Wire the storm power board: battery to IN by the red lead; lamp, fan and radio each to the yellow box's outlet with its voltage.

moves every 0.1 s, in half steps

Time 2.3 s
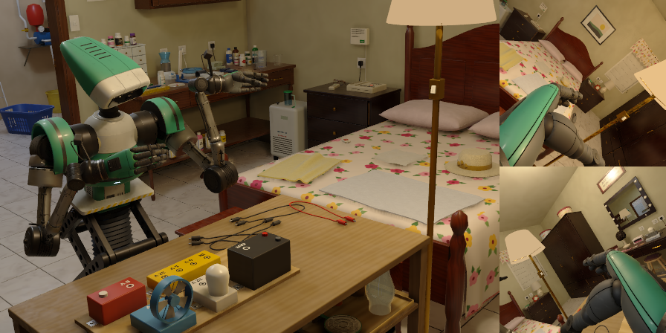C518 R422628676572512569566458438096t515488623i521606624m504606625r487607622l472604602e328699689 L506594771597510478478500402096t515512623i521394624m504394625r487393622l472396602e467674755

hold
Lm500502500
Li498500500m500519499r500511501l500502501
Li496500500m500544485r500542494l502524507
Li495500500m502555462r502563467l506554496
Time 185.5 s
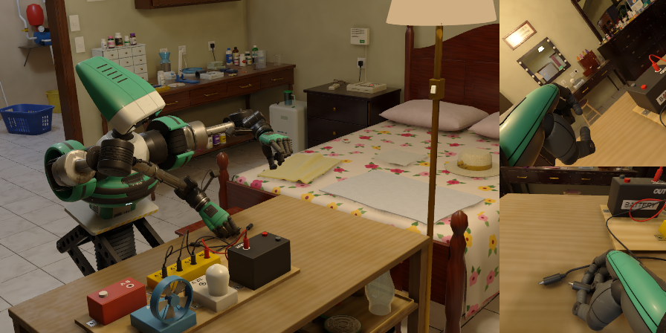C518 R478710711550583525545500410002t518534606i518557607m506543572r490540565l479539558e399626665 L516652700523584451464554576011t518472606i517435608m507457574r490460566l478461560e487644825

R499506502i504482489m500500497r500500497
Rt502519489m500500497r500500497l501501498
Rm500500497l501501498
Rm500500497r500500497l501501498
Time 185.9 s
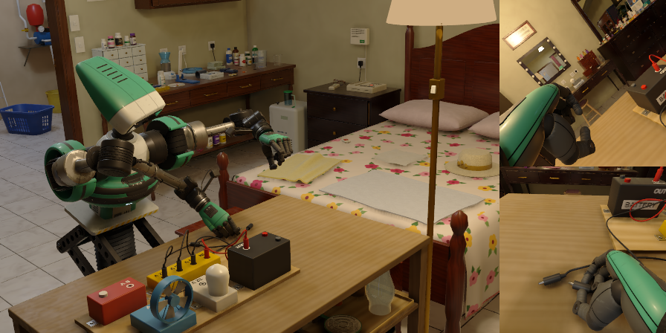C518 R478710711550583525545500411000t518535606i518557607m506543567r490540561l479540555e399626665 L516652700523584451464554576011t518472606i517435608m507457574r490460566l478461560e487644825

Ri504482488m500500497l500500498
Rm500500497r500501497l500500498
hold
Rm500501498r500501498l500501498
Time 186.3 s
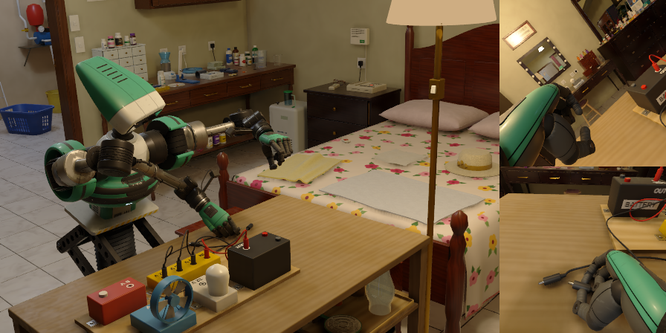C518 R478710711550583525545500411000t518535606i518557607m506543564r490541558l479541553e399627665 L516652700523584451464554576011t518472606i517435608m507457574r490460566l478461560e487644825

hold
hold
Rm500501499r500501499
hold
hold
Rr500501499
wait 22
R499488502 L497492490503504495500
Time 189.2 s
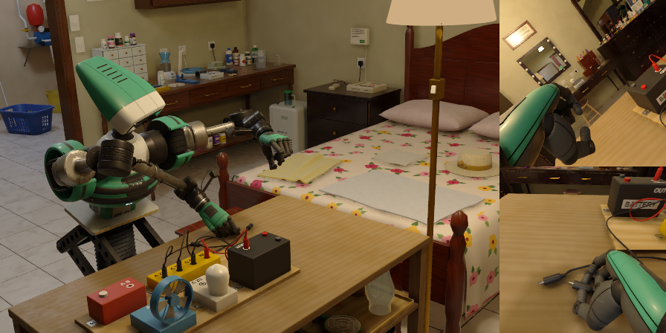C518 R478710711550583525545500411001t518535606i518557607m506545562r490543556l478542551e399627665 L516652700523584451464554576011t518472606i517435608m507457574r490460566l478461560e487644825

R499468502 L495486479506508487500
R498442499t502517490i504483490e480462501 L492486470510512483500
R493426495501502498500t501513493i502487493r499501499l500501499 L489492463513516478500e517478463
R483412486507510500500t501509496i502491496m500500499 L487494456515518476500
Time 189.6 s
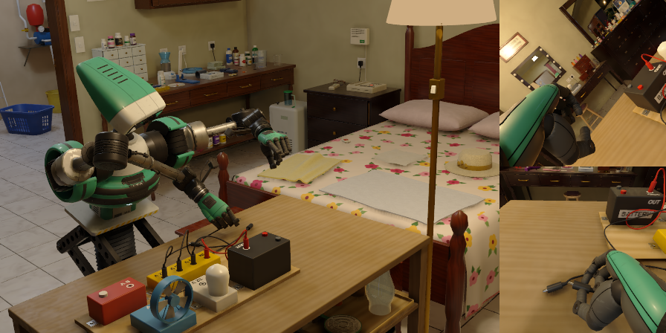C518 R478702711550583525545500410001t518535606i519557608m506545562r490543556l478542551e395620664 L515650696528584454474553581011t518472606i517435608m507457574r490460566l478461560e490642819

R473404479517518500500t501510495i501489495 L486492451514522473500
R464412472524522500500i498490494 L485498448514524473500
R458422466526526498500t502512493i500488492m500500501l500499500 L485498448513524475500
R453432462527528500500t502514492i501486491 L485500448512524476500
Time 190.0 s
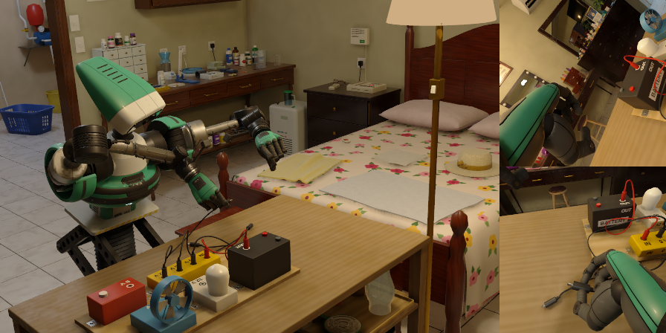C518 R472683706554579528533512406002t517535607i520557608m506545562r489543555l478543550e382613658 L513649686536583458497546589011t518472606i517435608m507457574r490460566l478461560e493638808

R452440464527528500500t503516490i503484490 L486500446510526475500
R451448463527528500500t503518489i503483489 L486502446507528476500
R451454463528528498500t503520488i503482488 L486502446506530477500
R452460461528528498500e430502475 L488504448503530478500
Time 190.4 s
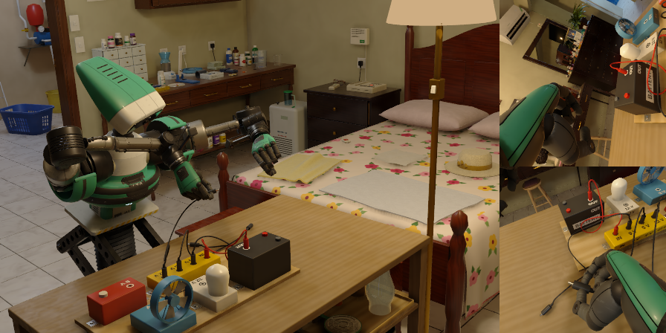C518 R461670698562572531511532406001t518535606i518557608m506545563r489543555l478542550e368613651 L510649673542579456525537590011t518472606i517435608m507457574r490460566l478461560e495636798

R452464461527528500500e432502479 L486502446501530478500e503496453
R451468463526528498500e433508480 L488504445501532478500
R451470463526528498500e432512482 L488504445499532480500
R452474461527528500500 L488510445497532480500
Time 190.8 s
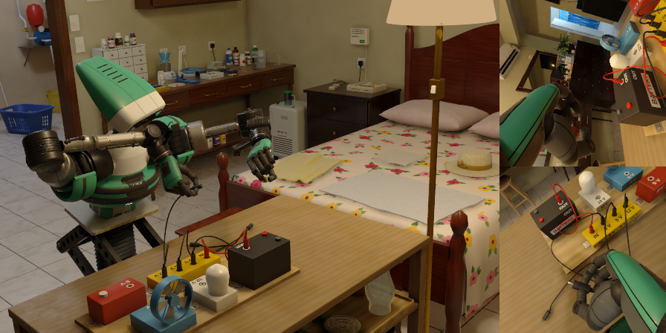C518 R451663690570565531493549413001t518535606i519557608m506545563r489543555l478542550e353614646 L508650661543573447550530581011t518472606i517435608m507457574r490460566l478461560e495637787

R453472462527528497500 L488506445494532481500
R455474463527528497500 L489506446491532481500
R455478463526528498500 L489508446488532482500
R455480463526528498500 L490510444486532485500
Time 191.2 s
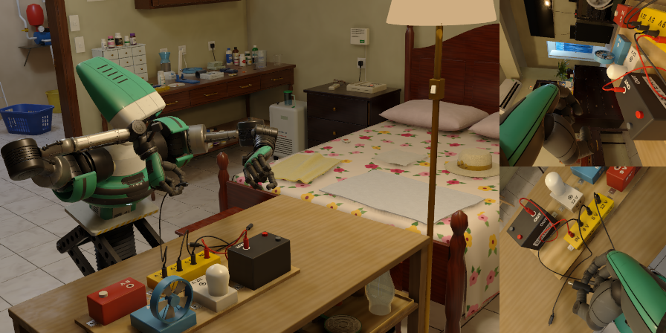C518 R443658683576558528480563425001t518535606i519557608m506545563r489543555l478542550e340619644 L506651650539566435568527568011t518472606i517435608m507457574r490460566l478461560e495643776

R455480463526528498500 L490512444483532486500
R457482464527528497500t502518489i503483489 L490514444480530486500
R459484464527528497500e445520505 L490516444479528488500
R459484464526528498500 L491516450481524489500
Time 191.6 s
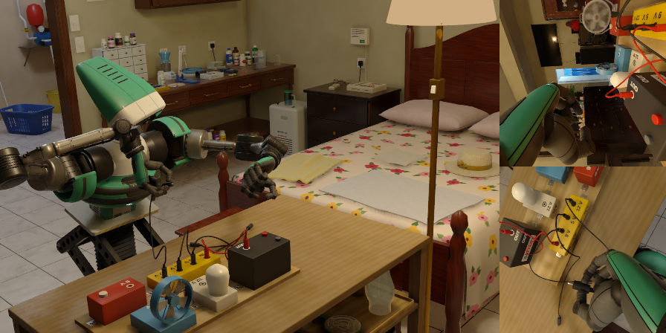C518 R433653674583552522466577446001t518535606i519557608m506545563r489543555l478542550e328624644 L503653636527552419585526545011t518472606i517435608m507457574r490460566l478461560e492653762

R459484464526530498500t502513493i502487493m500500499 L493516458480520491500
R461488465526530498500t501509495i501491495l501501500 L494520467483514493500
R464488465524528497500 L496522475488510496500
R465488466524528497500 L496514488494506498500
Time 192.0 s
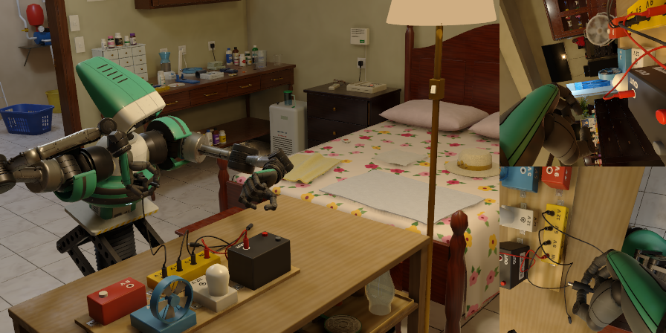C518 R426651667587548513459585467002t518535606i518557608m506545562r489543555l478542550e318629645 L501657629519542411591526532011t518472606i517435608m507457574r490460566l478461560e487659753

R465490466527528497500m500500501
R468490465527528497500
R468492465524528497500
R471494465524528497500
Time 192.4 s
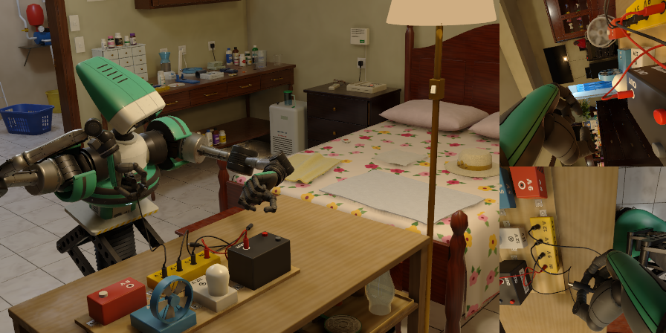C518 R418648658590544502456590494002t518534606i518557608m506545563r489543555l478543550e311635647 L501658628518540410592526530011t518472606i517435608m507457574r490460566l478461560e486660752

R473494466527530497500
R475494465527530497500
R477494467524528497500
R478496465524528497500
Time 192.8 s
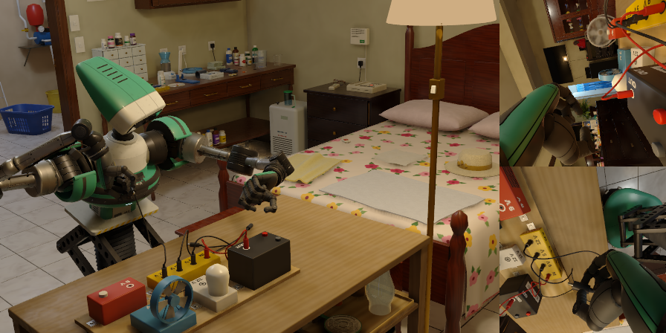C518 R413647650590542491460589520002t518534606i518557608m506545563r489543555l478543550e307639649 L501658628518540410592526530011t518472606i517435608m507457574r490460566l478461560e486660753

R480498466525528496500
R483498466525528496500
R484498467527528497500
R487500466527530497500
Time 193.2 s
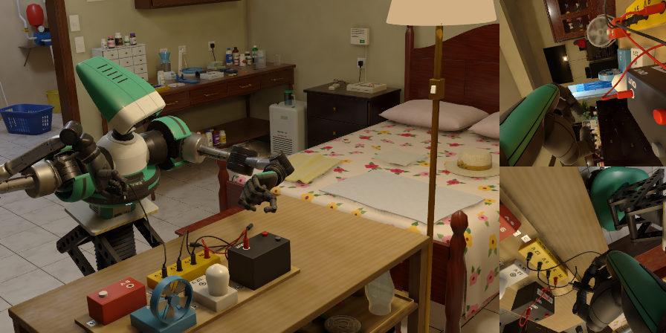C518 R409647644589543482467585541002t518534606i518557608m506545563r489543555l478543550e304642651 L501658628518541410592526530011t518472606i517435608m507457574r490460566l478461560e486660753

R490502466525530496500
R494502467525528496500
R496504468525528496500
R499506467525528496500
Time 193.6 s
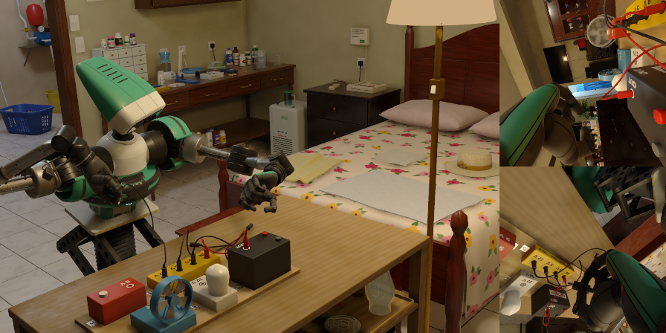C518 R407648635584545470482575564002t518534606i518557608m506545563r489543555l478543550e303643651 L501658628518541410592526530011t518472606i517435608m507457574r490460566l478461560e486660753

R501506467525528496500
R504508466525528496500
R510508468526528494500
R514510466526528494500
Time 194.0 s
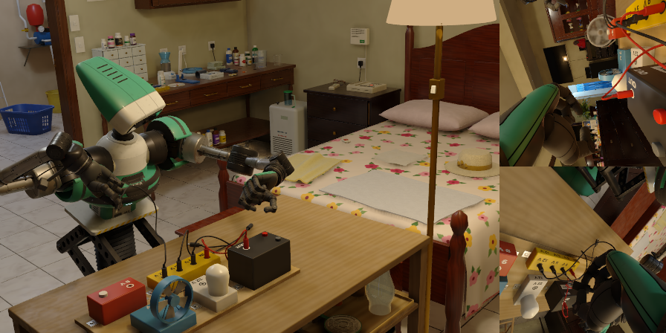C518 R408650628579549463499561579002t518534606i518557608m506545563r489543555l478543550e303644651 L501658628518541410592526530011t518472606i517435608m507457574r490460566l478461560e486660753

R519512467526528494500
R523514467525526496500
R527516468526526494500
R535520468525528493500
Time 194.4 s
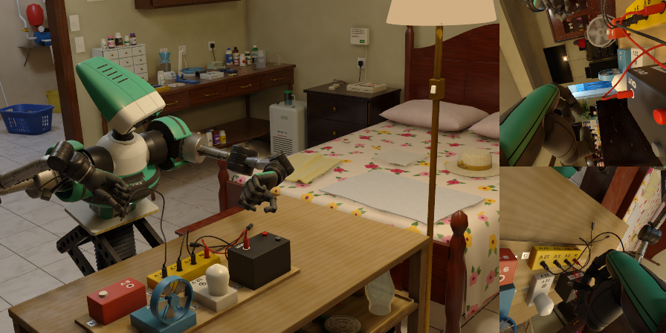C518 R412653622573554458515547587002t518534606i518557608m506545563r489543555l478543550e306643649 L501658628518541410592526530011t518472606i517435608m507457574r490460566l478461560e486660753

R540524467525528493500t501510495i502490494l500499501e521490491
R547526467525528493500t501512494i503488493e528486488
R555528468525526493500t501514493i503486492e532484486
R568536470526526491500t501516491i502484490
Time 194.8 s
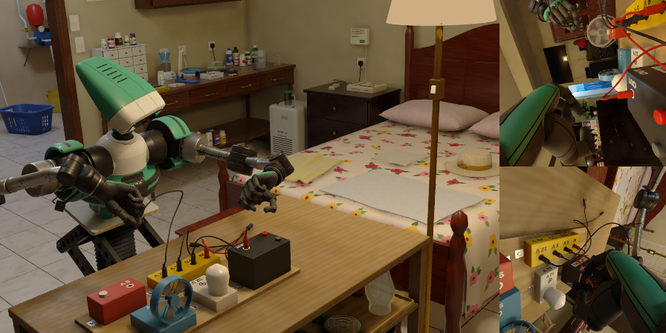C518 R422659614566560454537527589002t517534606i521557608m506545563r489543555l478542551e311641646 L501658628518541410592526530011t518472606i517435608m507457574r490460566l478461560e486660753

R578538469526526491500t502518490i501483489
R587546473525526493500t503520488i503482487
R592550477520522492500
R594554481517520493500 L500500500
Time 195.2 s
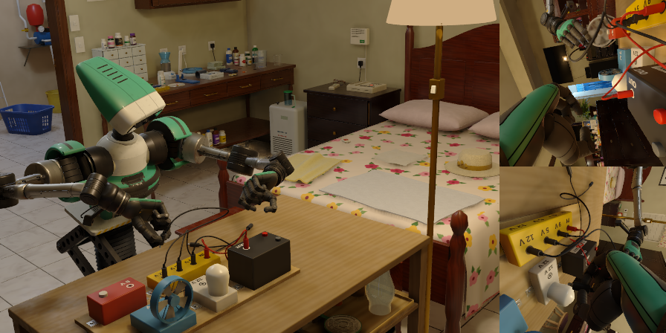C518 R440669608560565454554509584002t517535606i519557608m506545563r489543555l478542551e324639641 L501658628518541410592526530011t518472606i517435608m507457574r490460566l478461560e486660753

R592556484515516493500
R581554489512512494500
R568552494
R551546497
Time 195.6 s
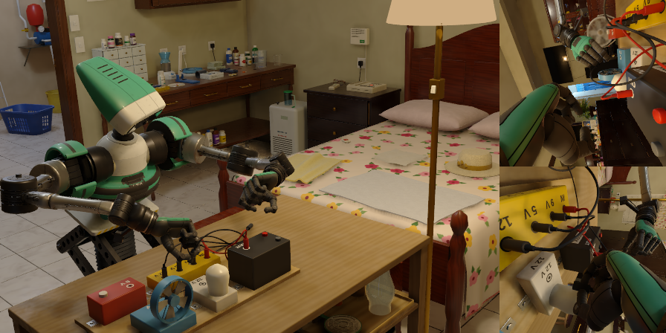C518 R457681605558568455561500579002t517535606i519557608m506545563r489543555l478542551e339641638 L501658628518541410592526530011t518472606i517435608m507457574r490460566l478461560e486660752

R537540499500500497500
R519524501
R506508502t503516491i503485491l501500500
Rt502511494i501489494m500500499l500501499
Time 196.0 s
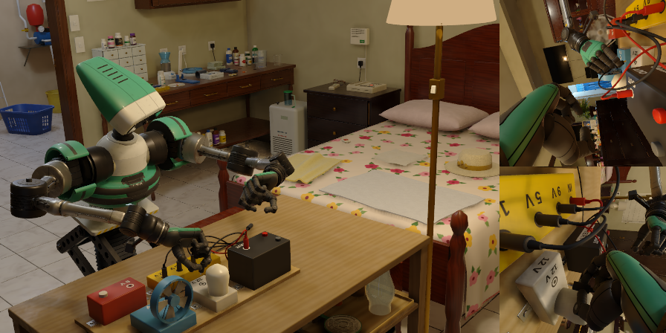C518 R462687605559567455561500579002t517535606i519557608m506545563r489543555l478542551e344643637 L501658628518541410592526530011t518472606i517435608m507457574r490460566l478461560e486660752

Rt502509495i502491495
hold
R500500500i502491495
R500506500496500495500
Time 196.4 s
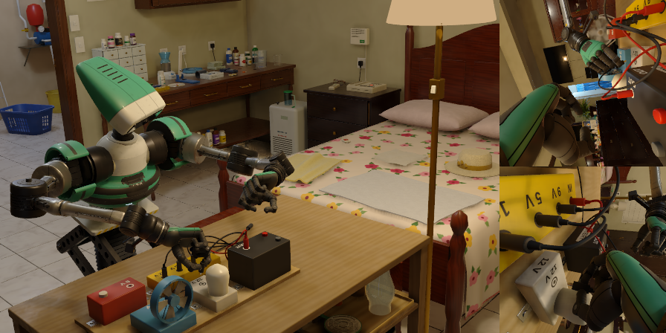C518 R462687605559567455561500579002t518534606i520557608m506545562r489543555l477543550e344643637 L501658628518541410592526530011t518472606i517435608m507457574r490460566l478461560e486660752

R500518497492500484500
R498524496491502481500
R500526497494502488500t501511495i501490495m500500501l501499501
R500516500496500495500t501510495i501491495
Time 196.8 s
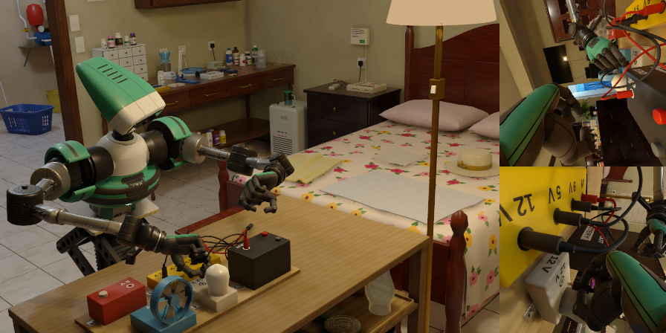C518 R462691604564559451562498578002t518534606i519557608m506545562r489543555l477542550e341648637 L501658628518541410592526530011t518472606i517435608m507457574r490460566l478461560e486660752

hold
hold
hold
hold
R500500500
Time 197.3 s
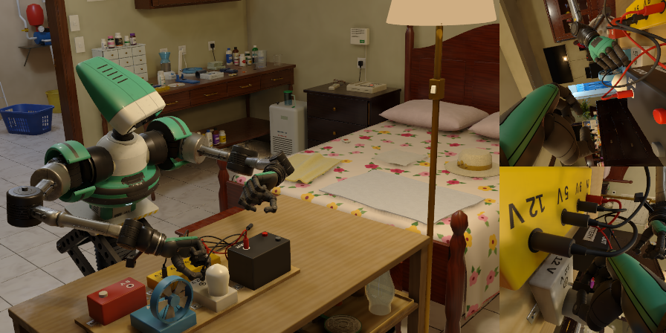C518 R462692604565558451562498579002t518534606i518557608m506545563r489543555l478542551e341649637 L501658628518541410592526530011t518472606i517435608m507457574r490460566l478461560e486660752

R500502500
R500506500
R500506500
R499506502
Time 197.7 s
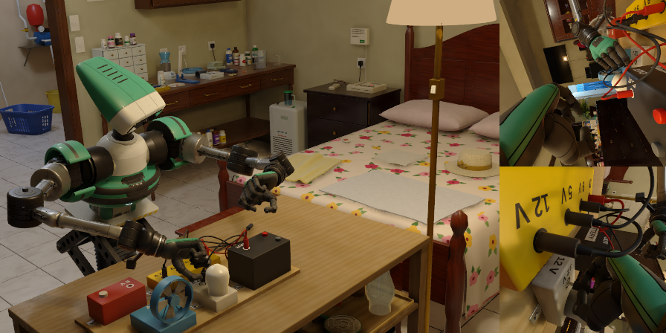C518 R462693604565558451562498579002t518534606i518557608m506545563r489543555l478542551e341650637 L501658628518541410592526530011t518472606i517435608m507457574r490460566l478461560e486660752

R499506502
R494506501
R492504501t502512495i503489494
R487504501t502514493i503487492
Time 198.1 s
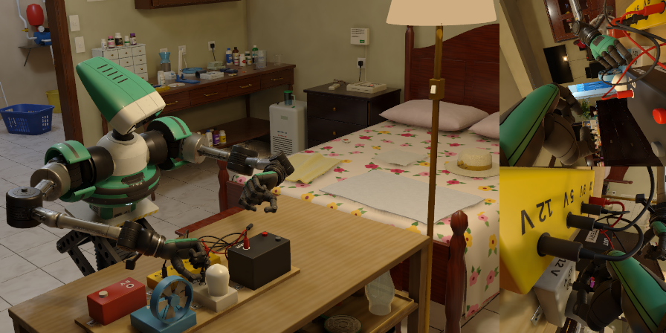C518 R461693605565558451561498579002t517535606i522558609m506545563r489543555l478542551e340650637 L501658628518540410592526530011t518472606i517435608m507457574r490460566l478461560e486660752

R486504500t502515492i502485490
Rt503517490i500482488
Rt503519489i504481487
Rt503519488i505480486
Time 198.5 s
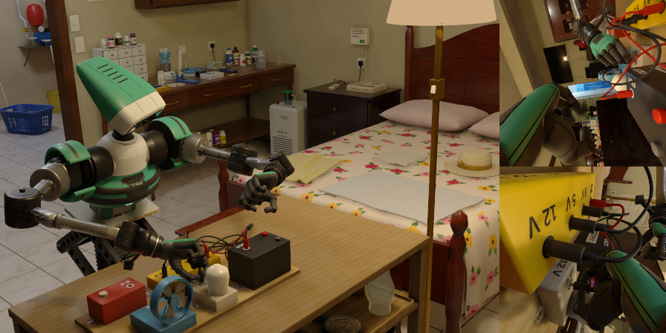C518 R460693605565558451561498579001t517536606i518558609m506545563r489543555l478542551e339650637 L501658628518541410592526530011t518472606i517435608m507457574r490460566l478461560e486660752

hold
Rt503519488
R497506498
R500508497
R501512496
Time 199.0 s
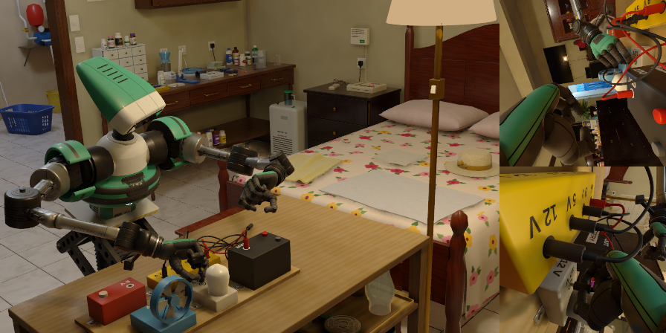C518 R460693605565558451561498579001t517536606i518558609m506545563r489543555l478542551e339650637 L501658628518540410592526530011t518472606i517435608m507457574r490460566l478461560e486660752

R501514496
R498516496
R498516496
R498516496
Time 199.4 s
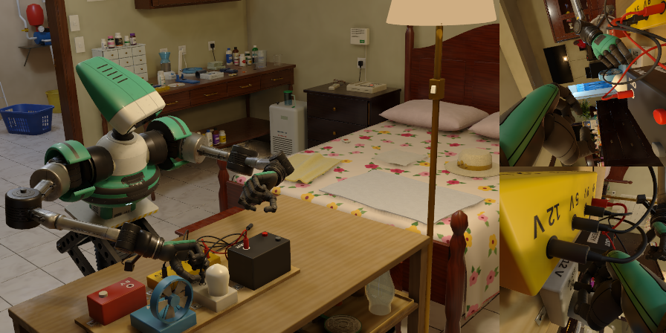C518 R460694605565557451561498579001t516536606i518558609m506545563r489543555l478542551e339651637 L501658628518540410592526530011t518472606i517435608m507457574r490460566l478461560e486660752

hold
hold
R498516496
R499520494
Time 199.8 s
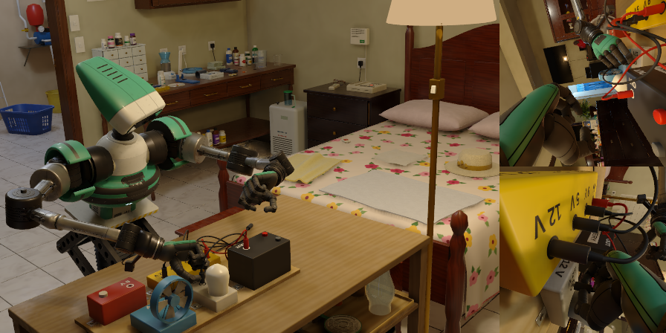C518 R460694605565557451562498579001t516536606i518558609m506545563r489543555l478542551e339651637 L501658628518540410592526530011t518472606i517435608m507457574r490460566l478461560e486660752

R497524493
R497524493
R497524493
hold
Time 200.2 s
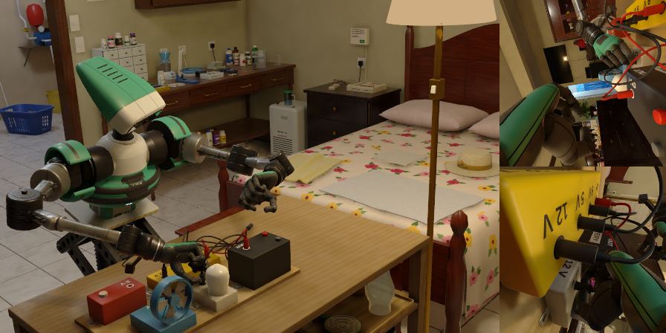C518 R461696604565557451561498579001t516536605i518558608m506545563r489543555l478542551e340652637 L501657628518540410592526530011t518472606i517435608m507457574r490460566l478461560e486660752

hold
hold
R498512496
R497506498e500492500
R497502498
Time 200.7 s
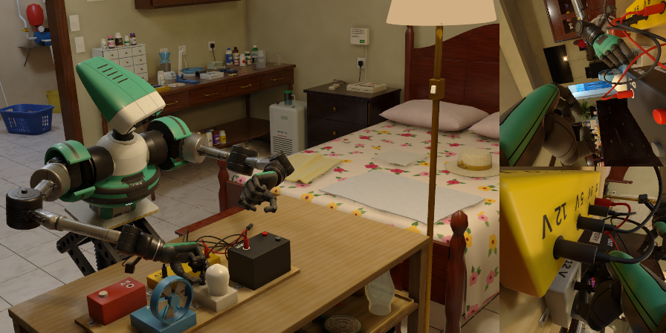C518 R461696604565558451561498579001t516536606i518558608m506545563r489543555l478542551e340651637 L501658628518540410592526530011t518472606i517435608m507457574r490460566l478461560e486660752

R497496498
R497494498
R497492498
hold
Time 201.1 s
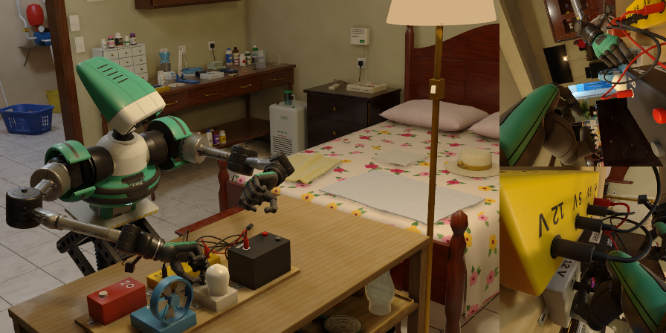C518 R461695604565558451561498579001t517536606i518558609m506545563r489543555l478542551e340650637 L501658628518541410592526530011t518472606i517435608m507457574r490460566l478461560e486660752

L499498502
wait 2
R497496498t503517490i504482488m500500501r500499501
R497498498t501508497i502492494m500499505r501498504l501500501
Rt501497500i500503498m500500506r501498507l501499505
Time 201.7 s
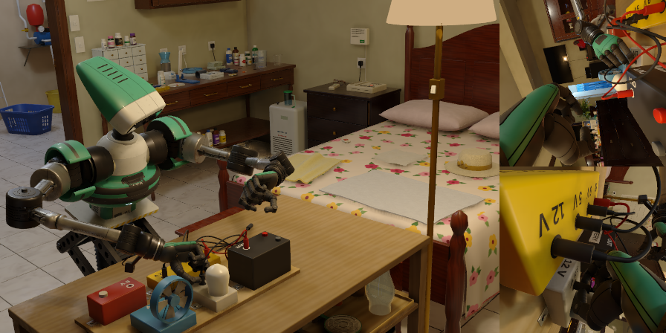C518 R461695604565558451561498579001t517536606i518558609m506545563r490543556l478542551e340650637 L501658628518540410592526530011t518472606i517435608m507457574r490460566l478461560e486660752

Rt500493500i499507499m500498508r500498508l501498505
Rt500492500i499508499m500499507
Ri499506500m500499504r500499503
Rt500498500i500502500m500500503r500500502l500500502
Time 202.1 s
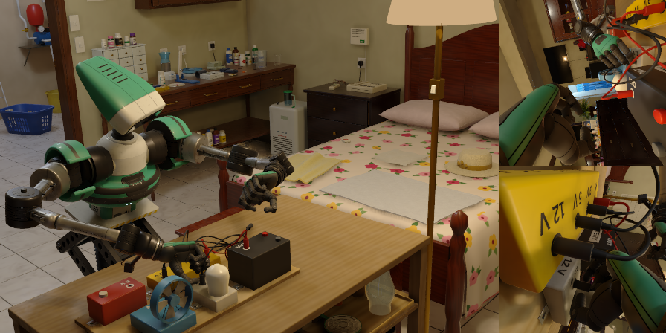C518 R460695604565558451562498579012t517528606i517566607m506543573r490540565l479540556e339650637 L501658628518541410592526530011t518472606i517435608m507457574r490460566l478461560e486660752

Rm500501502
R499498502i500499500 L500498503
R493484507l500500502 L503490510504498505500
R485468511 L503482520506494512500
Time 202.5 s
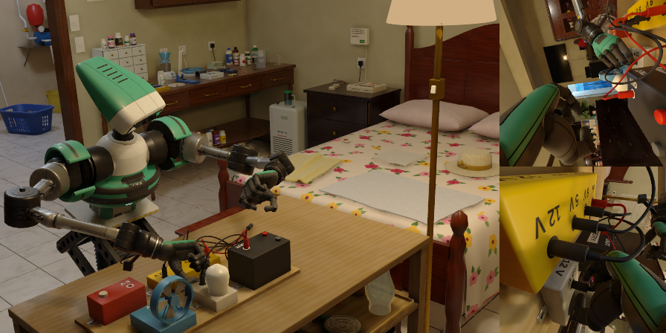C518 R460694604565558451562498579013t518528606i517566607m506544575r490540566l478540558e339649637 L501657629518542411591527531011t518472606i517435608m507457574r490460566l478461560e487659753

R477450518 L505478531512492518500e520482531
R474438523 L507480539515490520500e522478538
R474422523l501499500 L510480544517488524500e522478545
R477408523502500501500 L510484549518486527500
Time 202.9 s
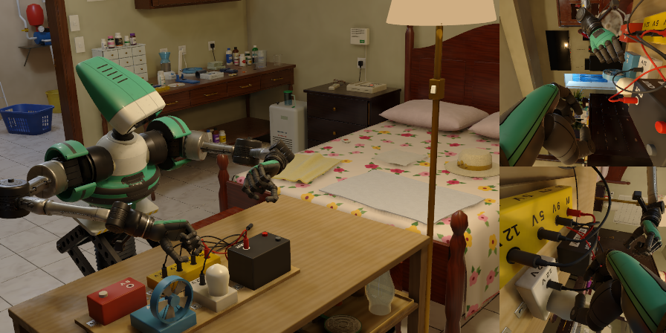C518 R454679609565558451562498579012t518528606i517566607m506544575r490540566l479539559e332644638 L503653638517554418582538542011t518472606i517435608m507457574r490460566l478461560e491655761

R486400527504498508500 L510486551518484527500
R496396534508496516500 L512486552519482525500
R500408544512494525500 L512488552519480525500
R504424554514492532500 L512488552516478526500
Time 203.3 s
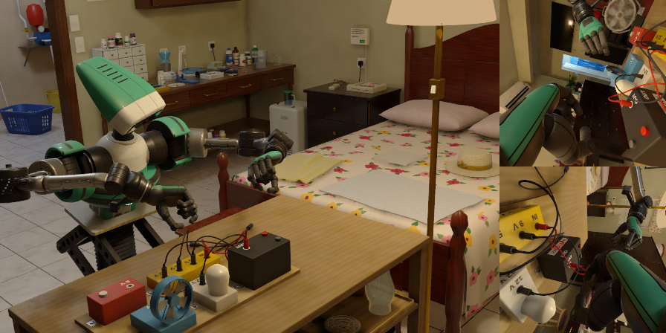C518 R453660617558569457559501581012t518528606i517566607m506544575r490540566l479539559e332634640 L505651649517568428567546558011t518472606i517435608m507457574r490460566l478461560e495651772

R505442559516490533500e547442509 L511490554516478526500
R506456561516490533500 L511490554514476525500e507466559
R506470561515492535500 L512492552514474522500
R506480561515492535500 L511490554512474521500
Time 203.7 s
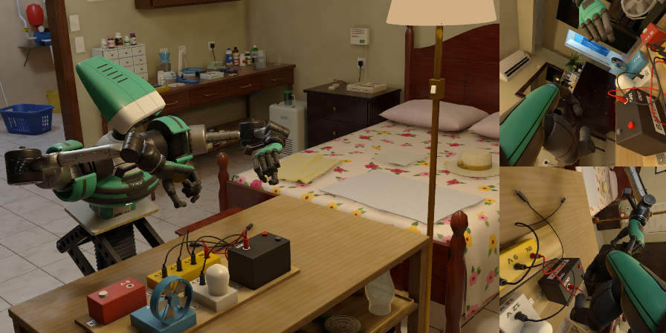C518 R453652630542585468553506585012t518528606i517566607m506544575r490540566l479539559e342623642 L508650660517577438547549573011t518472606i517435608m507457574r490460566l478461560e496645784

R506492561516492533500 L511494554511472522500
R509496560516492533500 L511492554509470521500
R508502562516492533500 L511492554508470520500
R508506562516490533500 L512494555506470519500
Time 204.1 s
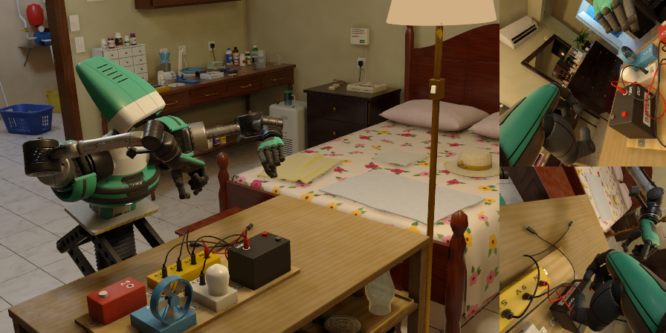C518 R454652643521596481546508589012t518528606i517566607m506544575r490540566l479539559e354618645 L510649672517583446522550584011t518472606i517435608m507457574r490460566l478461560e496640797

R506514561516490533500 L512496555505468518500
R506518561513492534500 L511496557502468518500e487482557
R506524561513492534500 L511496557500468517500
R508528562516492533500 L511498557498466516500
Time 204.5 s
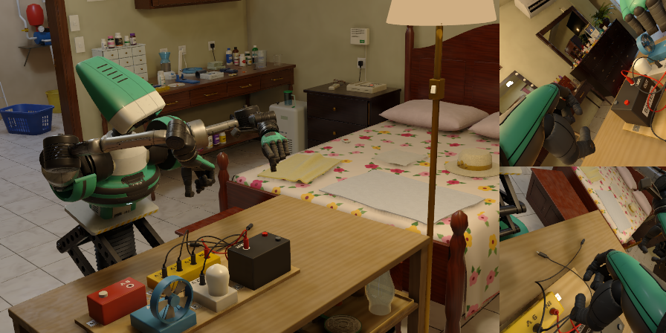C518 R454656656499600491537508592012t518528606i517566607m506544575r490540566l479539559e367617648 L513648684518585451496551586011t518472606i517435608m507457574r490460566l478461560e493638809

R509534560516492533500 L511502557497466515500
R507540559516492533500 L511502557495468514500
R506548561516492533500 L510504551494472513500
R505556559516490533500 L508506545493474510500
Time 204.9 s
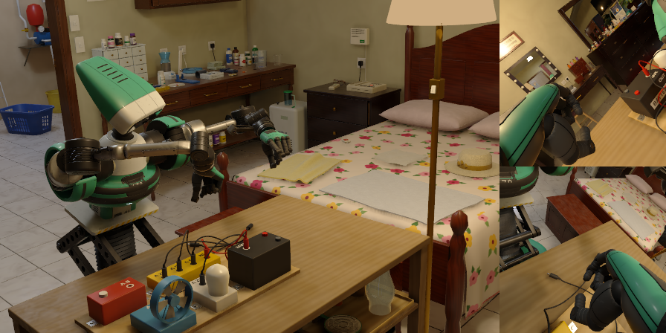C518 R455664667478598501531506595012t518528606i517566607m506544575r490540566l479539559e380621652 L515649694521585451474553581011t518472606i517435608m507457574r490460566l478461560e489640819

R505566559516490533500 L505512535494480505500
R505576559514492532500 L504516525495486504500
R504586554512492531500 L502512514
R501592547512492528500
